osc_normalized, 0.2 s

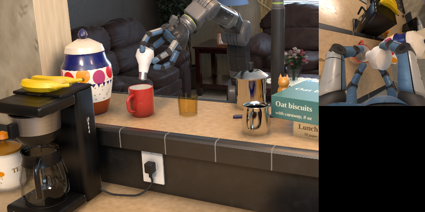R 531 420 178, 81 11 -58, 14 -99 0, 61, tips 0 -36 144, 40 -6 145, -6 41 145, -32 0 144. Camera 901 1871 456, -25 -93 -28, -96 28 -6

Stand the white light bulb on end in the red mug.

[0.013, 0.012, -0.018, -0.033, -0.011, 0.027, 0.39, 0.000, 0.000, 0.000, 0.000, 0.000, 0.000, 0.000, 0.000, 0.000, 0.000, 0.000, 0.000]
